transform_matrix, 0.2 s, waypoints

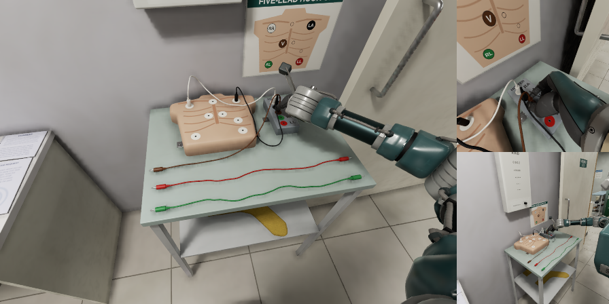R 683 -294 64, 57 33 -75, 47 -88 -2, 0, tips 14 36 124, 16 57 126, 7 44 66, -10 40 59, -21 40 53. Base. Head -10 50. Camera 129 -18 529, 63 -11 -77, -17 -99 0
matrix: 0.671 0.473 0.571 0.683 0.342 -0.881 0.328 -0.294 0.658 -0.024 -0.753 0.064; gripper: 0.000; thumb: 0.014 0.036 0.124; index: 0.016 0.057 0.126; middle: 0.007 0.044 0.066; ring: -0.010 0.040 0.059; little: -0.021 0.040 0.053
base: 0.000 0.000 0.000
head: -0.173 0.872

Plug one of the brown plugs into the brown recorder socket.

matrix: 0.671 0.471 0.572 0.683 0.341 -0.882 0.326 -0.294 0.658 -0.024 -0.752 0.064; thumb: 0.020 0.070 0.108; index: 0.024 0.023 0.107; middle: 0.007 0.045 0.062; ring: -0.010 0.041 0.057; little: -0.021 0.042 0.051
